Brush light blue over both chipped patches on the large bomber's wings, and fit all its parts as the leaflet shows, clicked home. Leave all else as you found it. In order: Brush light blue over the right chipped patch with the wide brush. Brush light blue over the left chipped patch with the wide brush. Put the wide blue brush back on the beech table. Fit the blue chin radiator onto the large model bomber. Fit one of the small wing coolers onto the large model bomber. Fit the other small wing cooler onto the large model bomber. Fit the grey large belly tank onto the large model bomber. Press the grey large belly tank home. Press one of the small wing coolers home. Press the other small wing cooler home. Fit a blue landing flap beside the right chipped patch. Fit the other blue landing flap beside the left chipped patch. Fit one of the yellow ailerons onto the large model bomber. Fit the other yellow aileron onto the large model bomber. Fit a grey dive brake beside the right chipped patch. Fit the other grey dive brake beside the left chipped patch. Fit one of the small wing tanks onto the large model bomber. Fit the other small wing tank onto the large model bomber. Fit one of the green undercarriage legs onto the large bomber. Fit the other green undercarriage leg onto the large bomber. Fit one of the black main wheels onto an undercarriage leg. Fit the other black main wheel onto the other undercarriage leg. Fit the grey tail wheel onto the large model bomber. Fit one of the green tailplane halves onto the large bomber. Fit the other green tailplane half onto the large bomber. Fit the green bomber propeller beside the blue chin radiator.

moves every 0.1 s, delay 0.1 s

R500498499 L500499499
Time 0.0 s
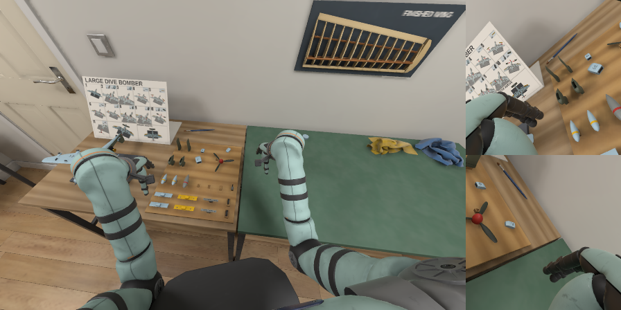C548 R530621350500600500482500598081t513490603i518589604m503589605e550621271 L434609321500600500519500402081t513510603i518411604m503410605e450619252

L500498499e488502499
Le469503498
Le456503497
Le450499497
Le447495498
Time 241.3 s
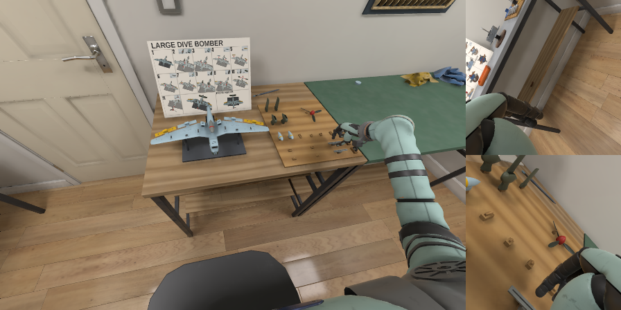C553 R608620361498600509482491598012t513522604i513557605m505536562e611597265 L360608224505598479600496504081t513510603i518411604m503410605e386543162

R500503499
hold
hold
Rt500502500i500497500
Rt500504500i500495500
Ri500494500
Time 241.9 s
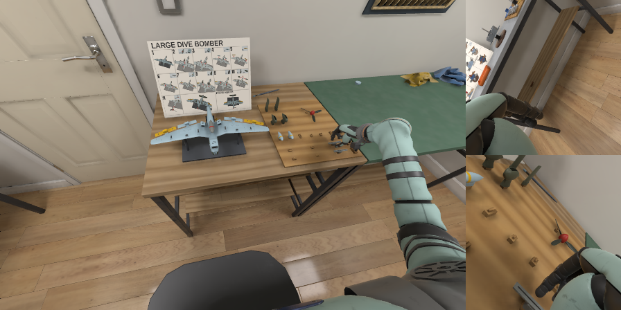C553 R608621361498600509482491598011t513523604i513556606m505536562e611598265 L360608224505598479600496504081t513510603i518411604m503410605e386543162

Rt500504500i501494500
Rt500503500i501494500
Rt500503500i501494500
Rt500503500i501494500
Rt500504500i501494499
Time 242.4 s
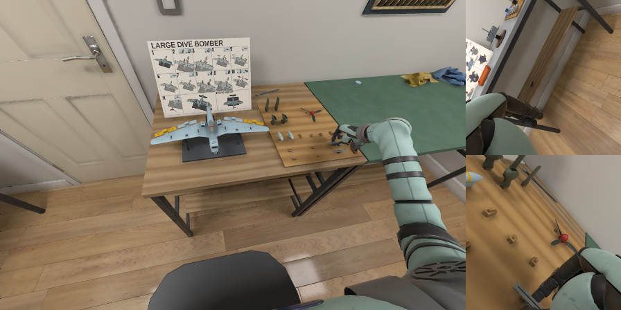C553 R608621361498600509482491598002t513527604i514548606m505536562e611598265 L360608224505598479600496504081t513510603i518411604m503410605e386543162

Rt500502499i500496498
Rt501506498i501493497m500500498
Rt501509497i502491496m500500497
R501497499i502491497
R501494499m500500497e499501502
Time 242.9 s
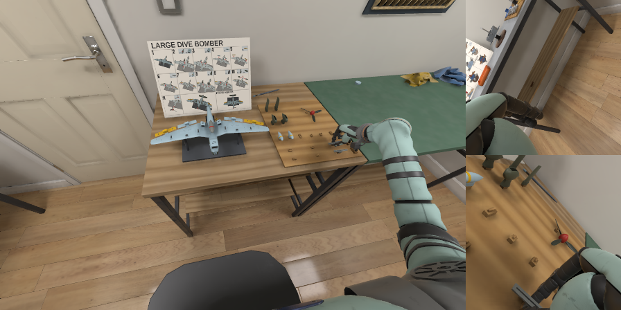C553 R608621361498600509482491598000t513528604i514545605m505536560e611598265 L360608224505598479600496504081t513510603i518411604m503410605e386543162

R500491499m500500497
R499489499
R500486499t501509497m500500497
R500485499
R500490499
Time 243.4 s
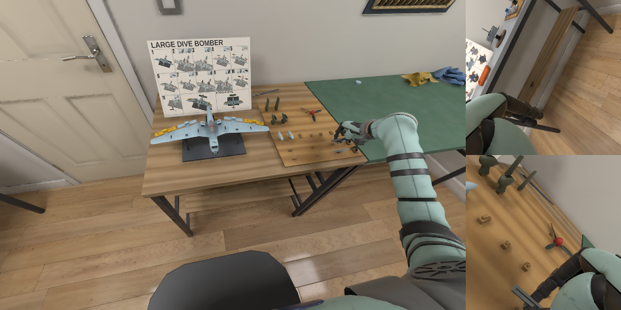C553 R608616361498600509482491598000t513528604i515545606m506536556e612597265 L360607224505598479600496504081t513510603i518411604m503410605e387543162

Rm500500498
hold
hold
R490495499t502508498m500501498
R478492498500501501500
R467489497
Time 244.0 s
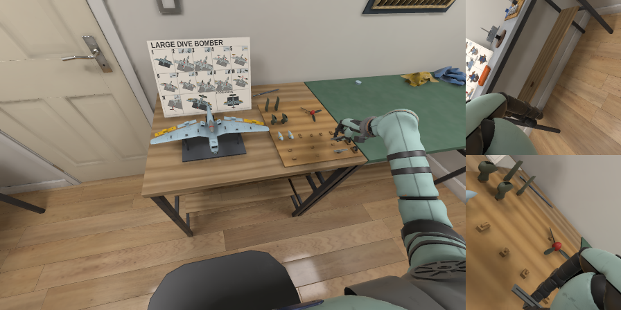C553 R605614361498600509482491598000t513528604i515545606m506537553e612596266 L360607224505598479600496504081t513510603i518411604m503410605e386543162

R458486497499501502500e492503508
R453485497499501502500e490504511
R450485497499501502500e490502513
R449485497499501503500e488502516
R449484497500501503500e486501519
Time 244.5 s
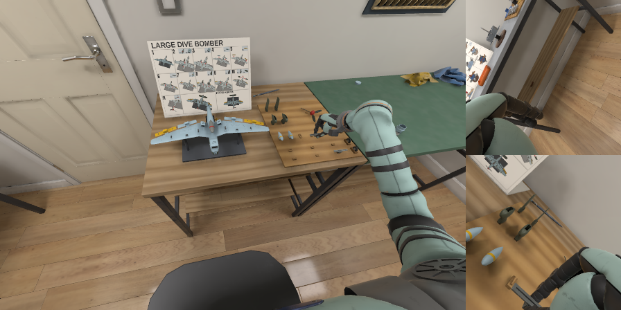C553 R580607360495600508485491598000t513528604i515545606m506537553e608598270 L360608224505598479600496504081t513510603i518411604m503410605e386543162

R450484496500502503500e484501521
R450484496e482500523
R450484497499501502500e479498525
R450485497499501503500e475497525
R450485497499501503500e472497525
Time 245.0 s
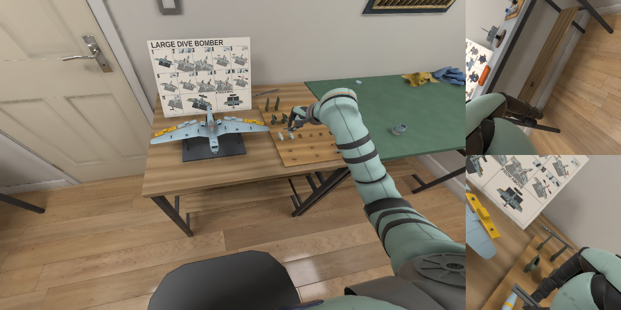C553 R552599358492599507488492599000t513528604i515545606m506537553e599598282 L360607224505598479600496504081t513510603i518411604m503410605e387543162

R450484496499501503500e470497525
R450484496500501503500e467496525
R450485497500501502500e465495523
R451486497500501502500
R454488497500501502500
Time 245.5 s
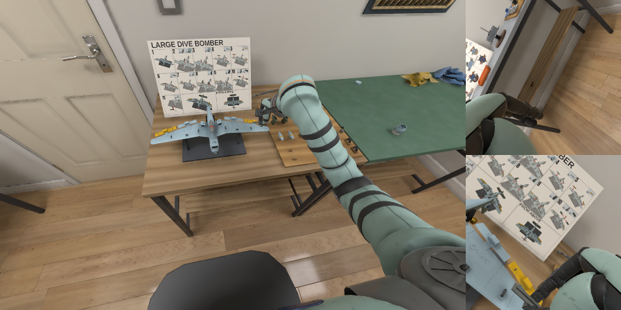C553 R524592357488599507491492599000t513528604i515545606m506537553e582596296 L360608224505598479600496504081t513510603i518411604m503410605e387543161

R462496497500501502500
R471505497500501502500
R483512497
R493515498
R499510499
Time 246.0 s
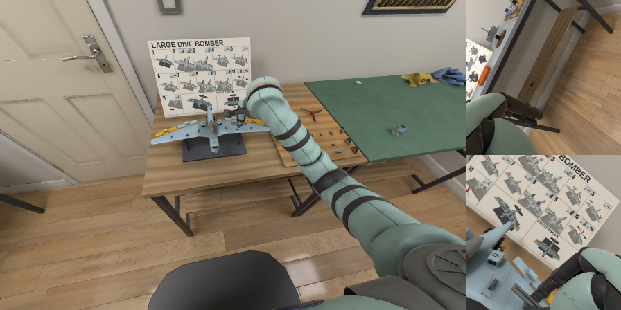C553 R507594356486599506493493599000t513528604i515545606m506537553e569595300 L360608224505598479600495504081t513510603i518411604m503410605e387543161

hold
R501499499
hold
Rt502509497
hold
R502499499
hold
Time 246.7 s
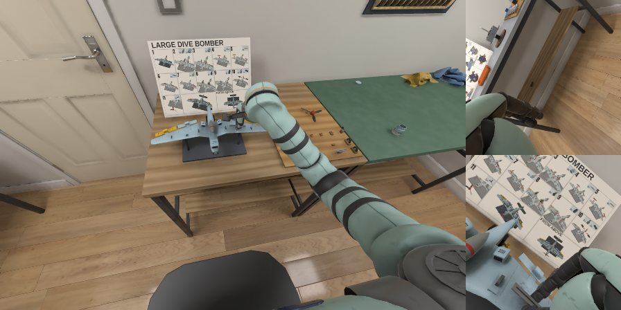C553 R507596356486599507493492599000t514529604i515546606m506537553e569597299 L360608224505598479600495504081t513510603i518411604m503410605e387543161

R502499499
hold
hold
R501499499500497499500
R501501500501495498500
R501502500501496498500
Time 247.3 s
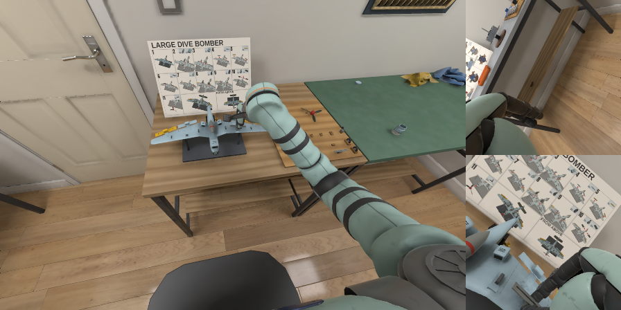C553 R507596356486599506491492599000t514529604i515546606m506537553e569596299 L360608224505598479600495504081t513510603i518411604m503410605e387543161

R501502499
R501502499
R501502499
R501502499
R501502499
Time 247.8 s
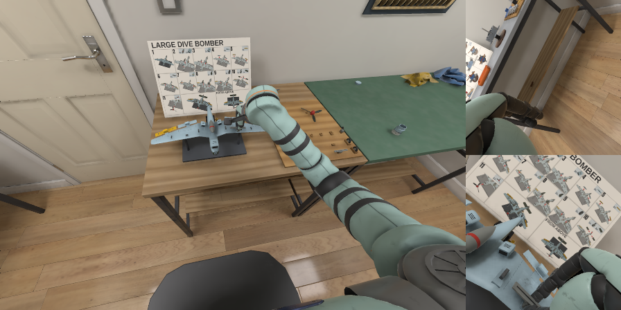C553 R507598356488599507488492599000t514529604i515546606m506537553e570597299 L360608224505598479600495504081t513510603i518411604m503410605e387543161

R501502499
R501503499
hold
hold
R501501500
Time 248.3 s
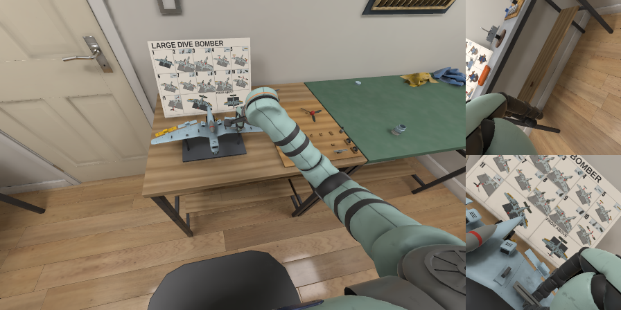C553 R507599356488599507488491599000t514529604i515546606m506537553e571597299 L360608224505598479600495504081t513510603i518411604m503410605e387543162

R501499500t501506498i501493497
Rt500502499i500498499
Rt500499500i500501500
Ri500502500
Rt500499500i500503500
Rt500498500i500503500
